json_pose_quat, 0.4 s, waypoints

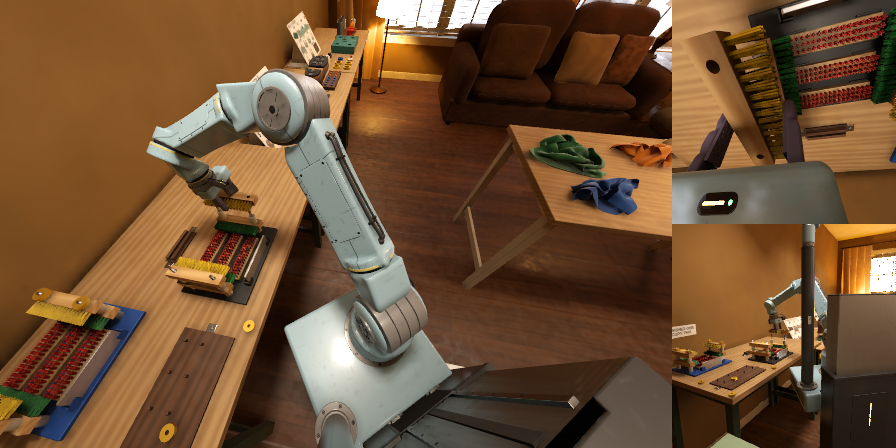R 531 234 969, -12 -16 -98, -78 63 -1, 56. Camera 4 150 1466, 52 -28 -81, -47 -88 0
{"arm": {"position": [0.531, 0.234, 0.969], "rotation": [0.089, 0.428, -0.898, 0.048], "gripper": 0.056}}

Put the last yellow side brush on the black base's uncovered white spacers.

{"arm": {"position": [0.523, 0.249, 0.955], "rotation": [0.091, 0.425, -0.900, 0.044], "gripper": 0.047}}
